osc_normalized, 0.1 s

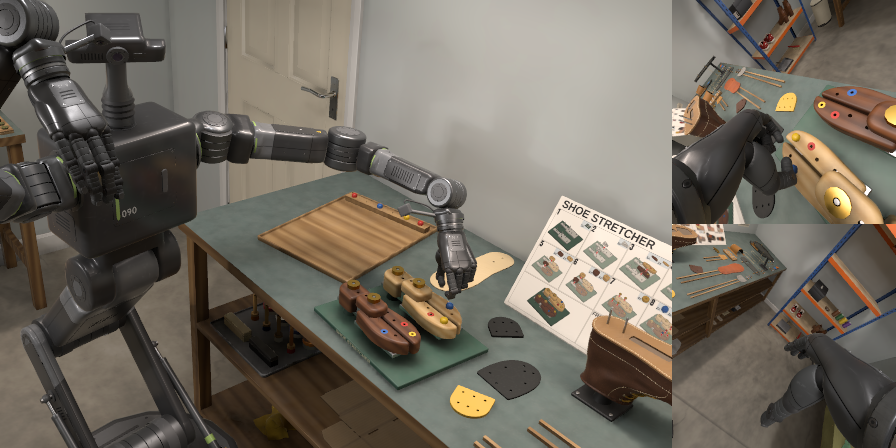R 423 -306 578, 0 0 -100, 100 0 0, 96, tips 15 -12 123, 21 106 124, 4 106 125, -13 107 122, -28 104 102. L 572 433 126, 0 0 -100, -81 58 0, 13, tips 17 -27 107, 17 -67 108, 6 -44 74, -10 -40 64, -22 -39 58. Base. Camera 1284 -775 1022, -58 67 -47, 73 68 6

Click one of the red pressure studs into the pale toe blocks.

[-0.002, 0.004, 0.001, 0.000, 0.000, 0.000, -1.00, 0.000, 0.000, 0.000, 0.000, 0.000, 0.000, 0.000, 0.000, 0.000, 0.000, 0.000, 0.000, 0.000, 0.000, 0.000, -0.111, 0.131, 0.004, 0.003, -0.005, 0.148, 0.73, 0.000, 0.000, 0.000, 0.000, 0.000, 0.000, 0.000, 0.000, 0.000, 0.000, 0.000, 0.000, 0.006, 0.000, -0.001, 0.000, 0.000, 0.000]
